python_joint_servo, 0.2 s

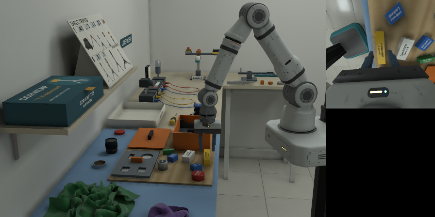R joints -2 29 127 0 24 -72, 473 15 68, 0 0 -100, 96 -27 0, 42. Torso joints 512. Base. Camera 923 1564 743, -16 -94 -29, -98 17 -2
arm.servo_j([-0.038, 0.506, 2.212, -0.003, 0.425, -1.257])
arm.gripper.move(0.042)
torso.move(0.512)
base.move(0.000, 0.000, 0.000)

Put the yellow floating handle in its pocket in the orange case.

arm.servo_j([-0.039, 0.547, 2.210, -0.003, 0.385, -1.255])
arm.gripper.move(0.041)
